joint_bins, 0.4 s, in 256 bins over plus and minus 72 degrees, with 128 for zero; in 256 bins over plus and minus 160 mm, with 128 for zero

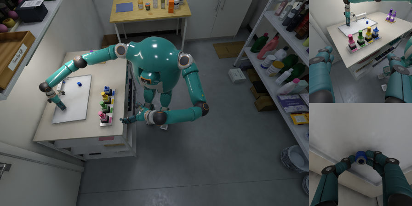R joints 60 77 -50 42 92 -76 -95, 492 -665 873, 13 -3 -99, 31 95 1, 23, tips 0 -21 146, 12 20 147, -12 20 147. L joints 71 47 -34 96 -62 70 -141, 459 -6 1097, -16 -87 -47, -97 22 -8, 126, tips 0 75 145, 12 -74 147, -12 -74 147. Torso joints 468. Base. Camera 793 305 1874, -48 -21 -85, -32 95 -5

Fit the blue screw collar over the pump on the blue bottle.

128 128 128 128 128 128 128 11 128 143 120 128 117 123 128 117 123 128 128 128 128 128 128 128 255 128 128 128 128 128 128 128 128 128 128 128 128 128
